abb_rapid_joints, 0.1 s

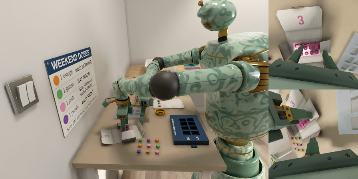R joints 93 20 -94 102 -127 59 74, 504 70 844, 21 54 -82, 1 -84 -55, 0. L joints 106 22 -107 79 120 -86 -98, 587 111 832, 3 -2 -100, 0 -100 2, 66. Torso joints 227. Base. Camera 434 831 1283, 12 -93 -34, -99 -10 -8
T_ROB_R: MoveAbsJ [92.7,20.3,-94.3,102.4,-127.5,59.1,74.3], vmax, fine, tool0;
T_ROB_R: g_MoveTo 0.0;
T_ROB_L: MoveAbsJ [106.2,21.8,-107.2,79.4,120.3,-86.4,-98.0], vmax, fine, tool0;
T_ROB_L: g_MoveTo 66.2;
Set_torso [226.7];
Set_base [0.0,0.0,0.0];

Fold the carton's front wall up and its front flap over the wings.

T_ROB_R: MoveAbsJ [92.8,20.0,-94.9,103.3,-136.0,59.4,80.5], vmax, fine, tool0;
T_ROB_L: MoveAbsJ [105.8,21.8,-107.2,79.2,120.2,-86.1,-98.4], vmax, fine, tool0;
